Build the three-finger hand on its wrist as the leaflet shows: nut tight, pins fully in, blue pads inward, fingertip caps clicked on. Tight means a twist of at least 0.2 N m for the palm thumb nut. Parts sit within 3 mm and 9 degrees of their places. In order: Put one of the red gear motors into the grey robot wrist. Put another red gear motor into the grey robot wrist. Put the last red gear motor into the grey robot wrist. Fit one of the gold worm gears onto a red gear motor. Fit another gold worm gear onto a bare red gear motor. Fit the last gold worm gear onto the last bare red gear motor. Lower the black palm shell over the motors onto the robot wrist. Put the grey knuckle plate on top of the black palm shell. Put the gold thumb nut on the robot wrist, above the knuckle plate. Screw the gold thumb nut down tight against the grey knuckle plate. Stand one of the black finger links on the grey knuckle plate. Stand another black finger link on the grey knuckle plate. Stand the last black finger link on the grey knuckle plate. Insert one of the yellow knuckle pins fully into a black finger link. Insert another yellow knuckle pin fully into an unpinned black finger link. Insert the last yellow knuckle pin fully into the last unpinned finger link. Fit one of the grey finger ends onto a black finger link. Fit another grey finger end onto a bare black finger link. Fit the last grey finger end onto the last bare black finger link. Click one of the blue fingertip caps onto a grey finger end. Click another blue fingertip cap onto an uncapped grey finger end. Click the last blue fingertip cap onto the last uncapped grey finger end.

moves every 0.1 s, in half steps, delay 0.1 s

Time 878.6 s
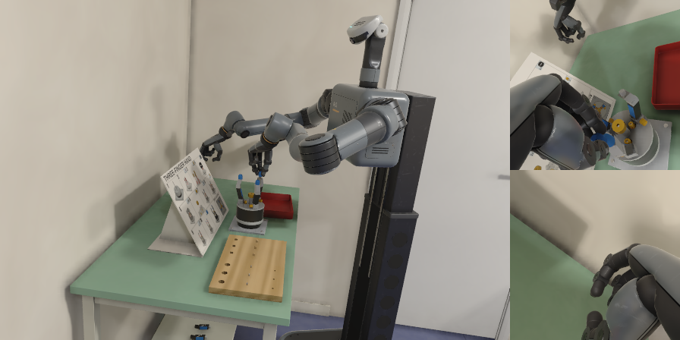C517 R463625700500600500401500516007t517530607i525563609m506544575r487540567e574571723 L518604616504600502565499424006t517464623i524442624m506443624r487458557e545561509

L503476579500470500500
L503496562500478500500
L501518539502486501500e487510544
L501536520502492501500
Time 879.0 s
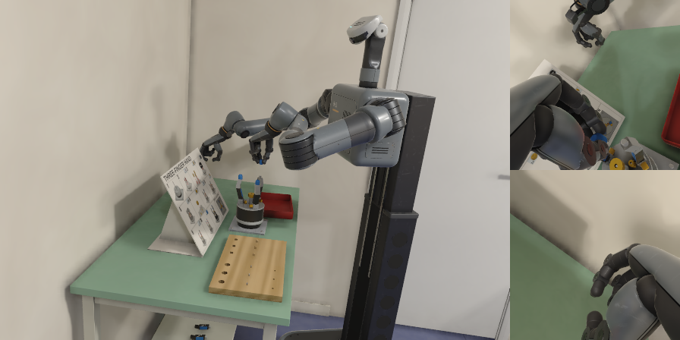C517 R463625700500600500401500516007t517530607i525563609m506544575r487540567e574571723 L519600633504600503579499438006t517464623i524442624m506443624r487458557e538564525

L500542504
L503542499
L501530498
L500520500
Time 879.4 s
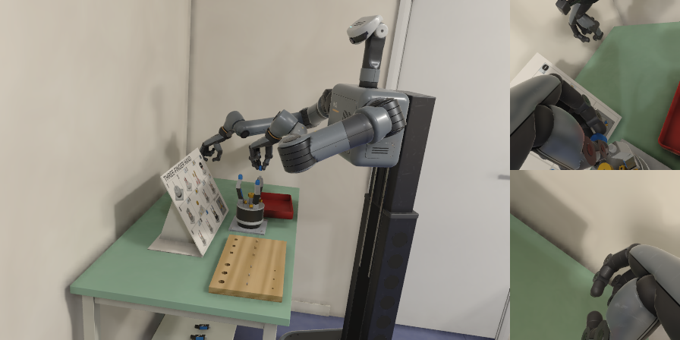C517 R463625700500600500401500516007t517530607i525563609m506544575r487540567e574571723 L519609634504600504580499440006t517464623i524442624m506443624r487458557e540568526

hold
hold
hold
L502502501497500503500
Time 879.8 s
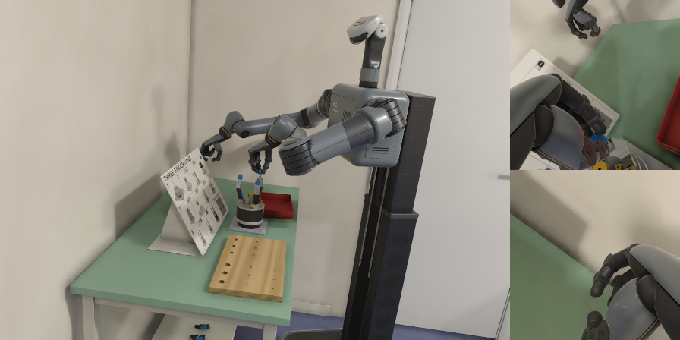C517 R463625700500600500401500516007t517530607i525563609m506544575r487540567e574571723 L518611634504600504580499440007t516465623i525442624m506442624r487458557e540568526

L503506503493500506500
L505506504493500506500
L505506504494500504500
L502504501495500502500
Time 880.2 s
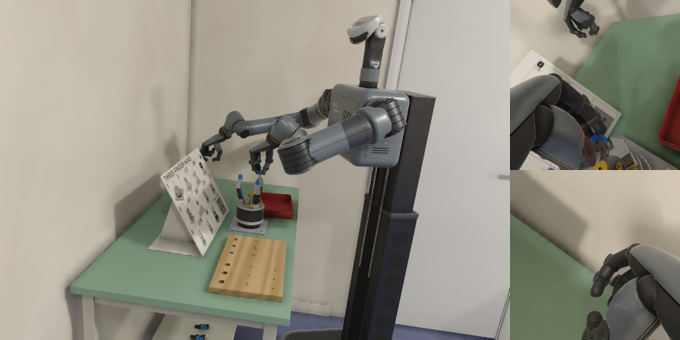C517 R463625700500600500401500516007t517530607i525563609m506544575r487540567e574571723 L519612634500600500580500440007t516465623i525442624m506442624r487458557e539568528

hold
hold
hold
L500500500499500497500
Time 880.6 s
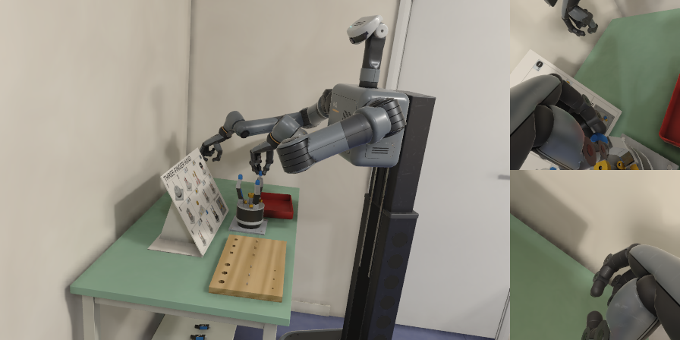C517 R463625700500600500401500516007t517530607i525563609m506544575r487540567e574571723 L519612634500600498580499440007t516465623i525442624m506442624r487458557e539568529

L500500500497500497500
L497502501497500497500
L497504501
L498504499
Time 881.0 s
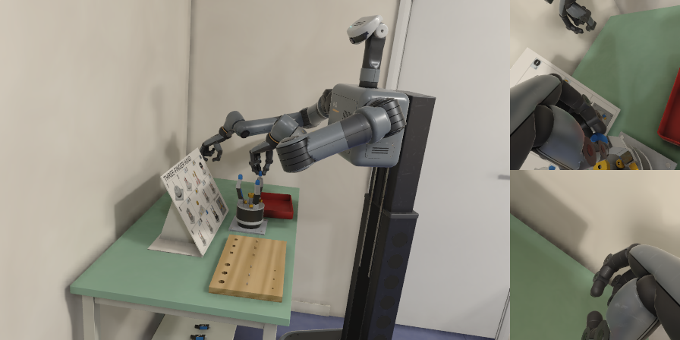C517 R463625700500600500401500516007t517530607i525563609m506544575r487540567e574571723 L519613635502600496580496440007t516465623i525442624m506442624r487458557e538567530

L501506498
L501508498
L501508498
hold
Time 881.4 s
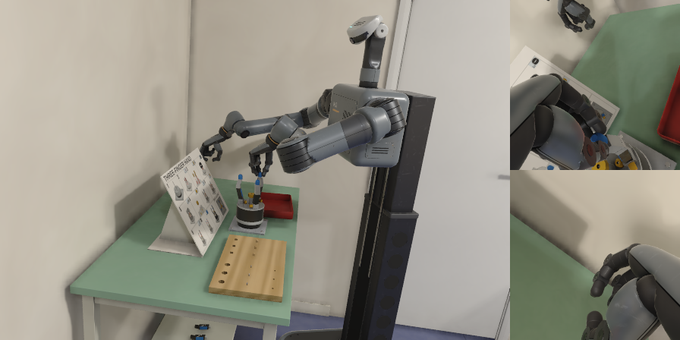C517 R463625700500600500401500516007t517530607i525563609m506544575r487540567e574571723 L519614634502600496580496440007t516465623i525442624m506442624r487458557e539568529

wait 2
Lt501492498i500504499m500503499
L500500500t499500500i500501500m500501500
Lt500501500i500499500m500499500
Lt500501500i500498500m500498500
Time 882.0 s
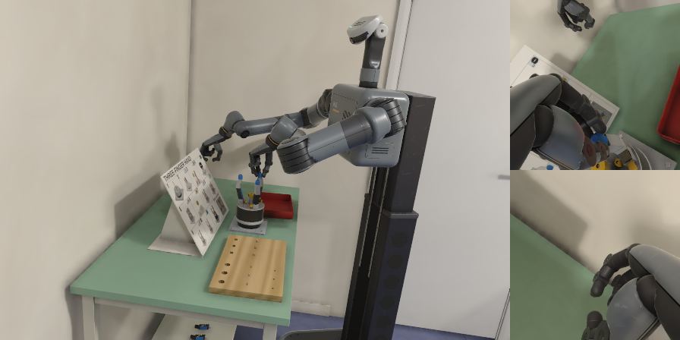C517 R463625700500600500401500516007t517530607i525563609m506544575r487540567e574571723 L519614634502600496580496440010t516468624i525441625m506441625r487458557e539568529

Lt500501500i500498500m500498500
Lt500502500i500497500m500497500
Lt500504500i500496500m500495500r500501503
Lr500501505
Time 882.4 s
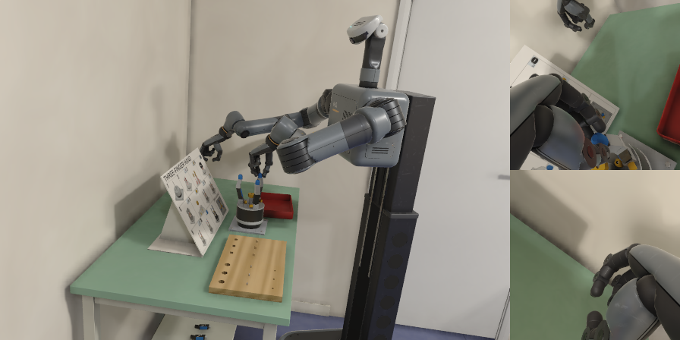C517 R463625700500600500401500516007t517530607i525563609m506544575r487540567e574571723 L519614634502600496580496440016t516470624i525437625m506437625r487458558e539568529

Lt501502500i500497500r500501505
Lr500501506
hold
Lr500500503
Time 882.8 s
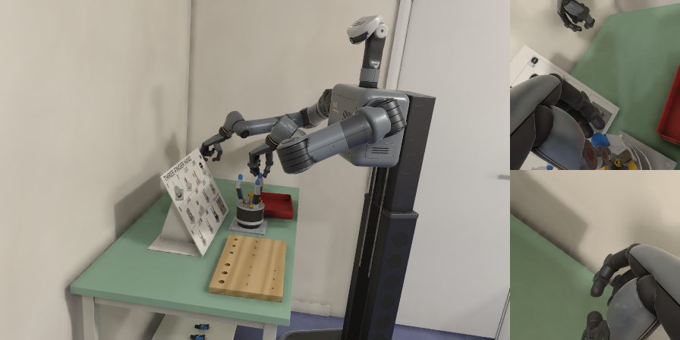C517 R463625700500600500401500516007t517530607i525563609m506544575r487540567e574571723 L519614634502600496580496440021t517472624i525434625m506434625r487460565e539568529

L500498500
L500494500499500502500r500500501
L502488501499500504500
L502486501500500506500
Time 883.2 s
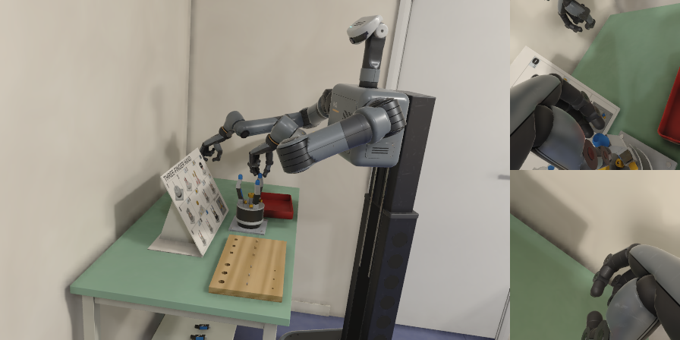C517 R463625700500600500401500516007t517530607i525563609m506544575r487540567e574571723 L519613634501600496580497440021t517472624i525434625m506434625r487460566e539568530

L502486501
L501488498
L500492500499500502500
hold
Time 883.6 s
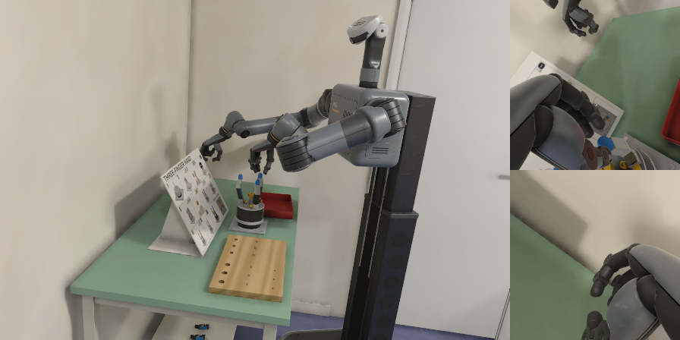C517 R463625700500600500401500516007t517530607i525563609m506544575r487540567e574571723 L519611634498600496580499440021t517472624i525434625m506434625r487460567e538567530

hold
hold
Lt500495500i500505500m500506500
hold
Lt500495500i500505500m500506499
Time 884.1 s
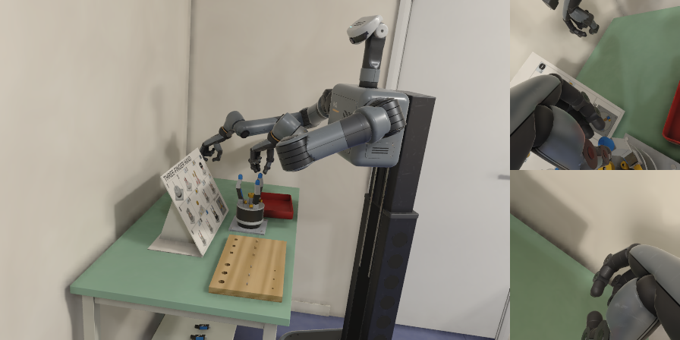C517 R463625700500600500401500516007t517530607i525563609m506544575r487540567e574571723 L519611635498600495580499440014t517468624i525438625m506439625r487460567e538567530

Lt500496500i500505500m500506499
Lt500496500i500505500m500506500
Lt500496500i500505500
Lt500495500i499505500m500505500
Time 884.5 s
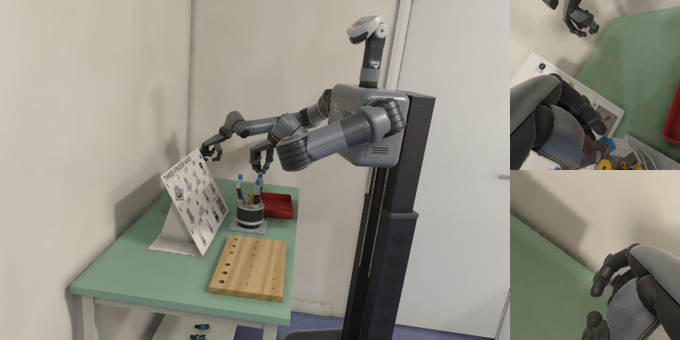C517 R463625700500600500401500516007t517530607i525563609m506544575r487540567e574571723 L519611635498600496580499440003t517464624i524443625m506445625r487460567e538567530

Lt500495500i499505500
Lt500495500
L502502501499500502500t500493497i500505498m500504498r500500499
L502504501t502481492i499511495m500509495r500500497
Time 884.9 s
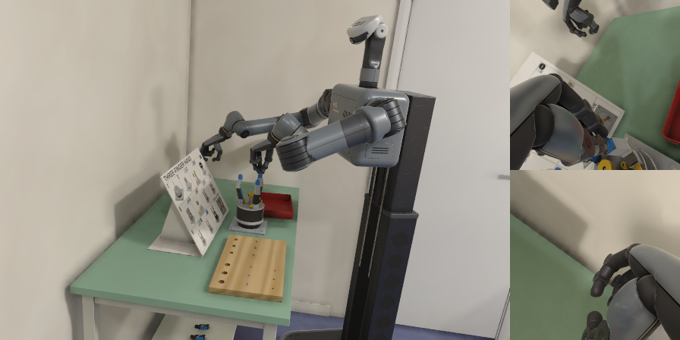C517 R463625700500600500401500516007t517530607i525563609m506544575r487540567e574571723 L519611635498600495580499440000t517459624i524447625m506449624r487460566e538567530

L502508501t503479491i499512495m500510495
L500510500t502487495i499508497m500505497r500500497
L501512498t501493498i500505498m500503499r500500497e498496499
L501518498t501496499i500504499m500502500r500500497e501500498
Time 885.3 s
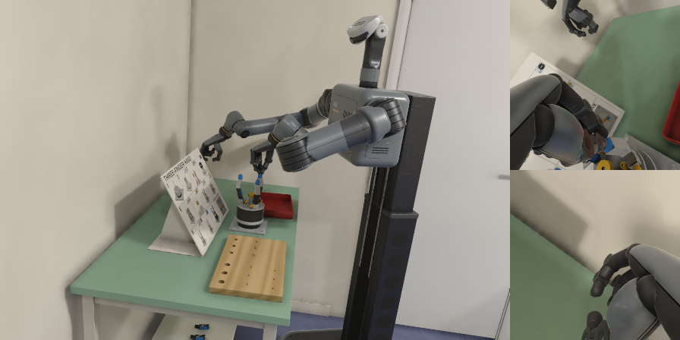C517 R463625700500600500401500516007t517530607i525563609m506544575r487540567e574571723 L519612635497600496580500440000t517457623i524448625m506452623r487460562e538567530

L499520497r500499498
L499522497r500499500
Lt501494498m500500499r500500501
L499522497t501493498i500505498
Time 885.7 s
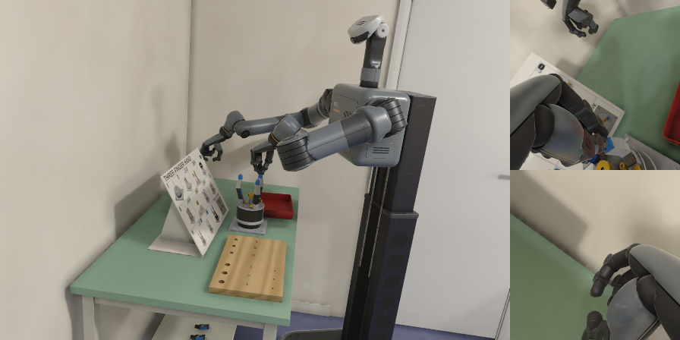C517 R463624700500600500401500516007t517530607i525563609m506544575r487540567e574571723 L519612635496600496580501440000t517458623i524447625m506452623r487459561e538567530

Lt501492497i499506497m500502499r500500501
L499518497m500503500
L499512497t501495498i500506498m500502500
L499504497t501494498m500502500
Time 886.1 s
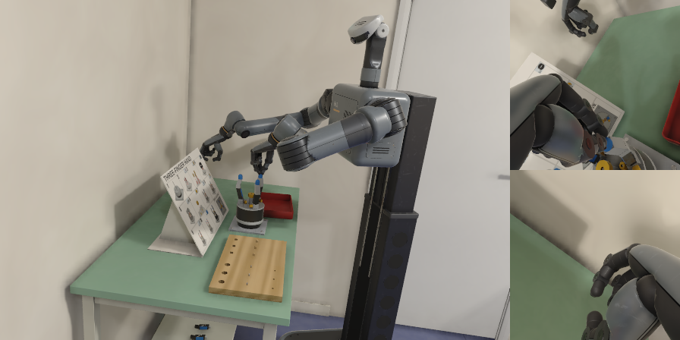C517 R463625700500600500401500516007t517530607i525563609m506544575r487540567e574571723 L519612635497600496580500440000t517458623i524447625m506452623r487459562e538567530

L501496498t501492498i499507498
L500492500t501491497m500503499
L500494500t501492498m500502499
Lt501492497
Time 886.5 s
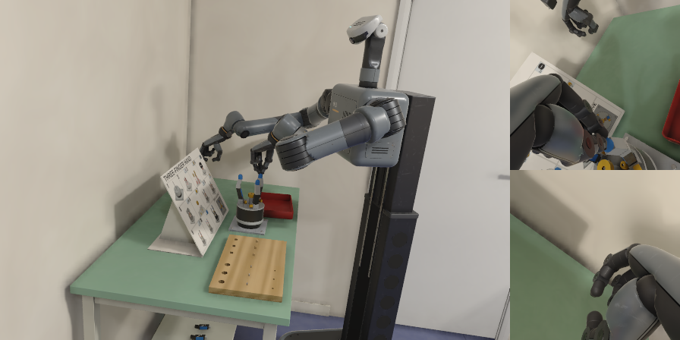C517 R463625700500600500401500516007t517530607i525563609m506544575r487540567e574571723 L519611635497600495580499440000t517458623i524448625m506451624r487459562e538566530

Lt501491497
hold
Lt501490496i499507497m500503498
Lt501492497i500505498m500502498
Lt501501499i500497499m500494500r500500502
Lt500511500i501489500m500488501r500501504
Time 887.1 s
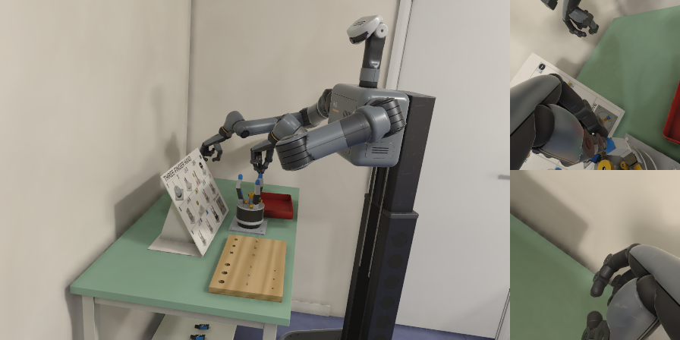C517 R463625700500600500401500516007t517530607i525563609m506544575r487540567e574571723 L519611635497600495580499440000t517458623i524447625m506450623r487459563e538566530

Lt500515501i501487500m500488501r500501504
Lm500488501
hold
hold
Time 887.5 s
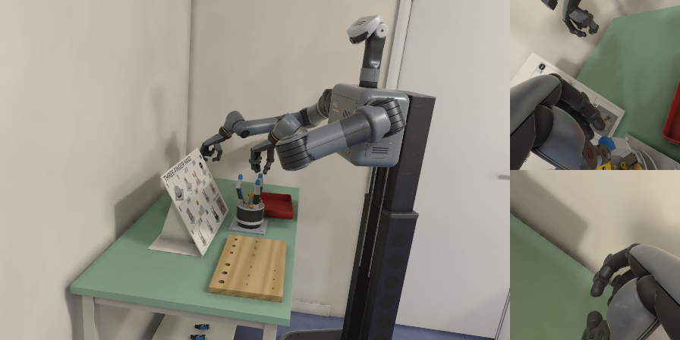C517 R463625700500600500401500516007t517530607i525563609m506544575r487540567e574571723 L519611635497600495580499440021t517472624i525435625m506435625r487460566e538566530

hold
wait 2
L500502500
L500506500
L501510498
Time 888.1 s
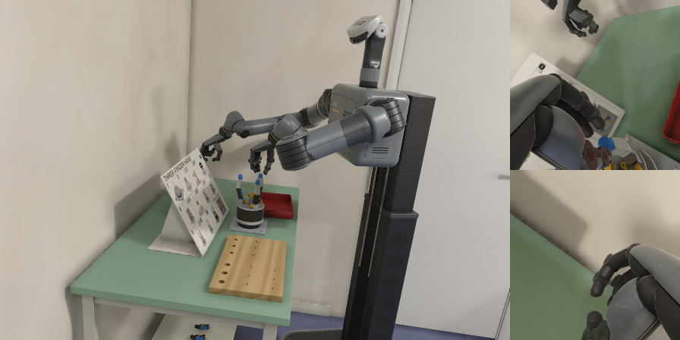C517 R463625700500600500401500516007t517530607i525563609m506544575r487540567e574571723 L519612635497600495580499440022t517473624i525434625m506434625r487460566e538567530

L501514498
L501514498
L500512500
L500508500
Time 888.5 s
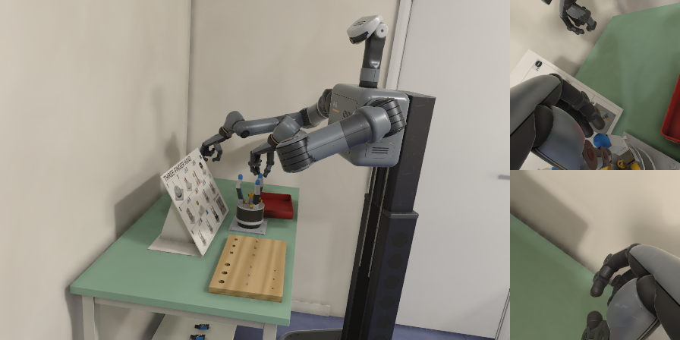C517 R463625700500600500401500516007t517530607i525563609m506544575r487540567e574571723 L519614634497600495580499440022t517473624i525434625m506434625r487460566e539568530

hold
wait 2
Lt500494500i499506500m500505500
hold
Lt500494500i499506500m500505500
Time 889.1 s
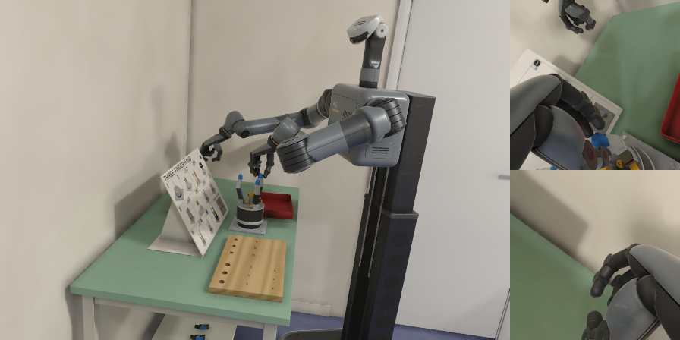C517 R463625700500600500401500516007t517530607i525563609m506544575r487540567e574571723 L519615634497600495580499440017t517470624i525437625m506436625r487460566e539568530

Lt500495500i499506500m500505500
Lt500500499i500501500m500505500
Lt500500499m500503499
Lt501492497i500505498
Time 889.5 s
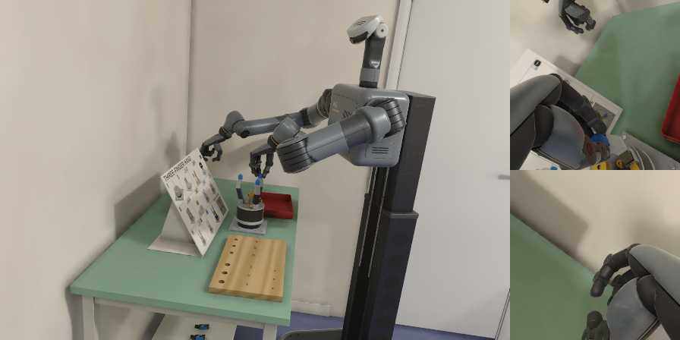C517 R463625700500600500401500516007t517530607i525563609m506544575r487540567e574571723 L519615635497600495580499440011t516468624i525441625m506441625r487460566e539568530

Lt502485496i499508497m500503497r500500497
Lm500504498
Lt501488497r500500497
L500498500m500505498r500500497
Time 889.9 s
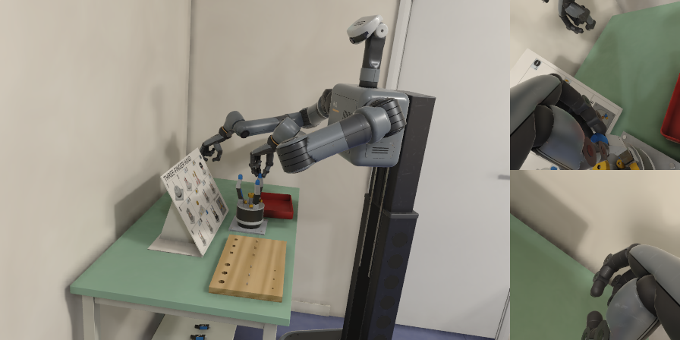C517 R463625700500600500401500516007t517530607i525563609m506544575r487540567e574571723 L519615634497600495580499440008t517466623i525442625m506441624r487460564e539568530

L500496500r500500497
L500494500t502488497r500500497
L500492500
L500492500r500499497
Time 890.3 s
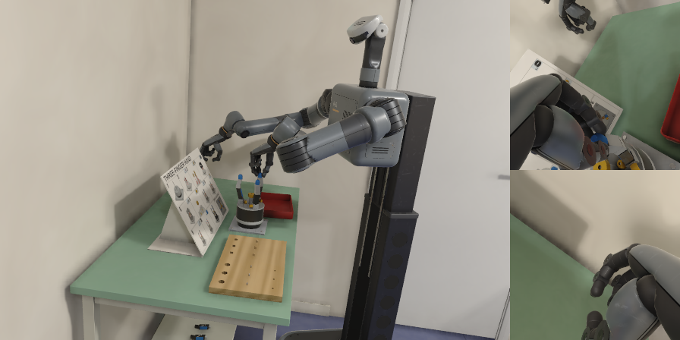C517 R463625700500600500401500516007t517530607i525563609m506544575r487540567e574571723 L519614635497600495580499440008t516466623i525442625m506441624r487460560e538568530

hold
Li499508498m500506498r500499498
Lt501487496r500499499
Lr500499499
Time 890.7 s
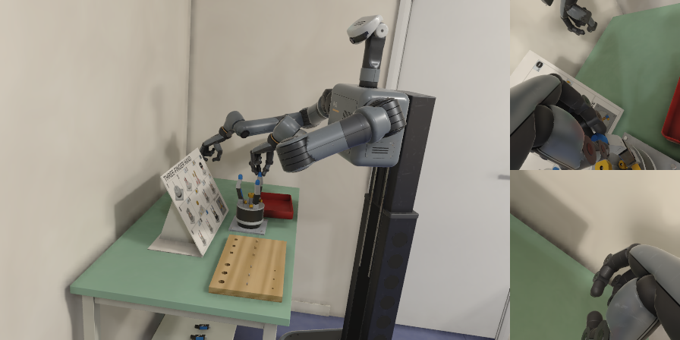C517 R463625700500600500401500516007t517530607i525563609m506544575r487540567e574571723 L519613635497600495580499440008t517465624i525442625m506441625r487459558e538567530

Lm500506497r500499499
hold
hold
hold
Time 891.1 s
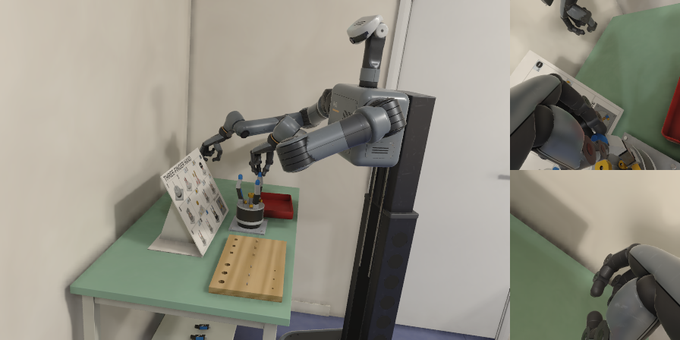C517 R463625700500600500401500516007t517530607i525563609m506544575r487540567e574571723 L519613635497600495580499440008t516465624i524442625m506441625r486458557e538567530

hold
L501504498
L501508498
L501508498
L500506500
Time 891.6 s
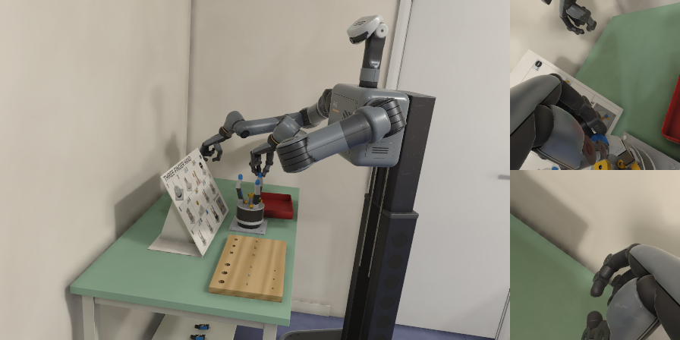C517 R463625700500600500401500516007t517530607i525563609m506544575r487540567e574571723 L519614634497600495580499440008t516465624i524442625m506441625r486458557e539568530

L500504500
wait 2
Lt501493498i500504498m500503498
L500500500t501500500i500501500m500501500
Lt500501500i500499500m500499500
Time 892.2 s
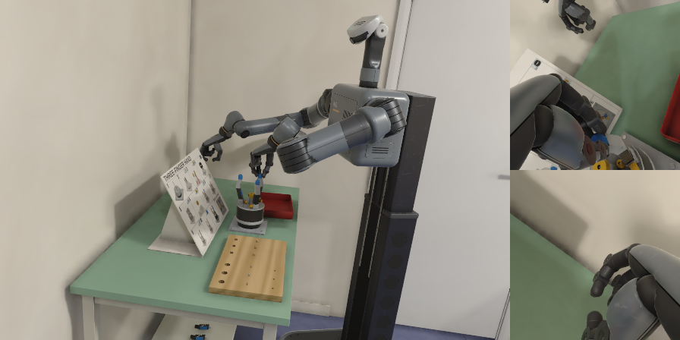C517 R463625700500600500401500516007t517530607i525563609m506544575r487540567e574571723 L519615634497600495580499440010t517467624i525441625m506440625r486458557e539568530

Lt500501500i500498500m500498500
Lt500502500i500498500m500498500
L500498500t500502500i500497500m500497500
L500492500t500507500i501492500m500493500r500501504
L500486500t500505500m500495500r500501505
L501476498i500496500r500501505
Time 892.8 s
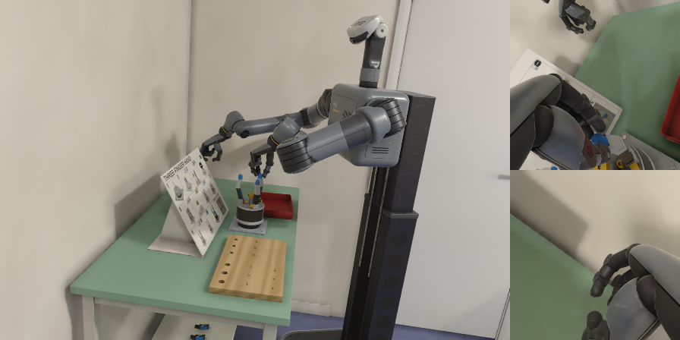C517 R463625700500600500401500516007t517530607i525563609m506544575r487540567e574571723 L519614635497600495580499440021t516472624i525435625m506434625r487458559e539568530

L501468498r500501505e491482501
L500470500r500501505e491482501
L498480499
L500490500r500500502
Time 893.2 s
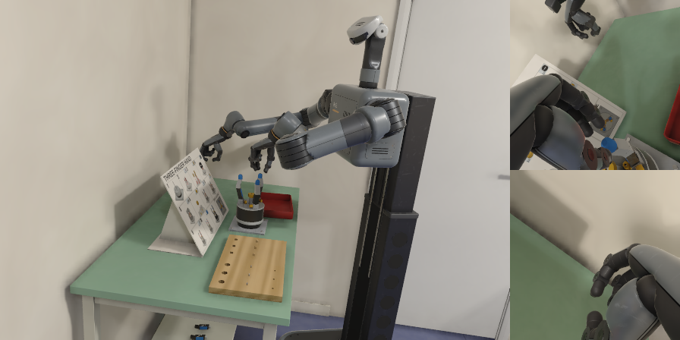C517 R463625700500600500401500516007t517530607i525563609m506544575r487540567e574571723 L519608634497600495580499440024t516474624i525433625m506433625r487460565e537565530

hold
hold
hold
L497498490500494500500t501504500i500496500m500496500
